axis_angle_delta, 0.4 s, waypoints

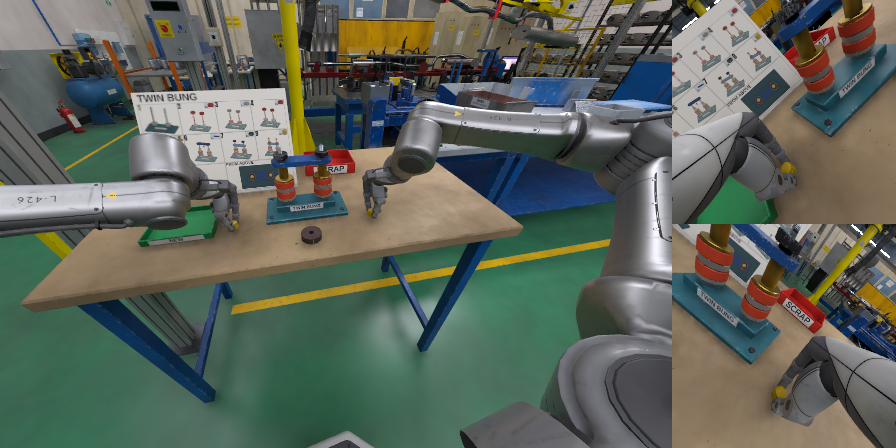R 587 -274 16, 0 0 -100, 100 0 0, 5, tips 16 34 134, 17 63 135, 7 47 75, -11 43 66. L 643 86 16, 0 0 -100, -95 30 0, 4, tips 16 -35 134, 17 -63 135, 7 -48 77, -11 -44 68. Base. Camera 137 -27 370, 74 -24 -63, -30 -95 0

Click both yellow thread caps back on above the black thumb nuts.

right position: 0.0 0.0 0.0; gripper: 0.0; thumb: 0.1 0.6 -0.2; index: 0.1 -0.5 -0.2; middle: 0.0 0.1 -0.4; ring: 0.0 0.0 -0.2
left position: 0.0 0.0 -0.1; rotation: 0.40 0.90 -0.18 0.1; gripper: 0.0; thumb: 0.1 -1.4 -0.4; index: 0.2 1.3 -0.5; middle: 0.0 0.0 -0.5; ring: 0.0 -0.1 -0.5
base: 0.0 0.0 0.0
